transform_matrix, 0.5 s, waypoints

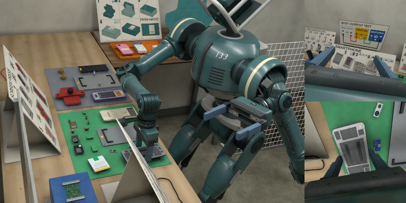R 432 60 33, 0 1 -100, -16 -99 -1, 74. L 432 384 356, 99 -3 -11, -4 -99 -13, 110. Base. Camera 1058 868 862, -53 -67 -51, -82 57 10
right matrix: 0.987 -0.162 0.000 0.432 -0.162 -0.987 0.007 0.060 -0.001 -0.007 -1.000 0.033; gripper: 0.074
left matrix: 0.101 -0.041 0.994 0.432 -0.136 -0.990 -0.027 0.384 0.986 -0.132 -0.106 0.356; gripper: 0.110
base: 0.000 0.000 0.000

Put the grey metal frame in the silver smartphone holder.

right matrix: 0.862 0.508 -0.001 0.431 0.508 -0.862 0.006 0.024 0.002 -0.005 -1.000 0.048; gripper: 0.064
left matrix: 0.101 -0.041 0.994 0.433 -0.136 -0.990 -0.027 0.383 0.986 -0.132 -0.105 0.356
base: 0.000 0.000 -0.001
